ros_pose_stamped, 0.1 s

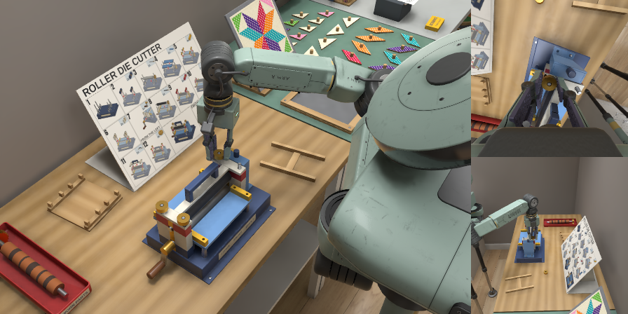R 621 -122 177, 0 0 -100, -95 -31 0, 25. Base. Camera 59 607 1022, 42 -60 -68, -81 -58 1
pose: {position: {x: 0.6209, y: -0.1222, z: 0.1772}, orientation: {x: 0.809, y: -0.587, z: -0.001, w: 0.000}}
gripper: {position: 0.0251}
base: {forward: 0.0000, left: 0.0000, turn_left: 0.000}

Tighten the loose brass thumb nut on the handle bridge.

pose: {position: {x: 0.6217, y: -0.1216, z: 0.1772}, orientation: {x: 0.646, y: -0.764, z: -0.001, w: 0.000}}
gripper: {position: 0.0118}
base: {forward: -0.0001, left: -0.0001, turn_left: 0.000}
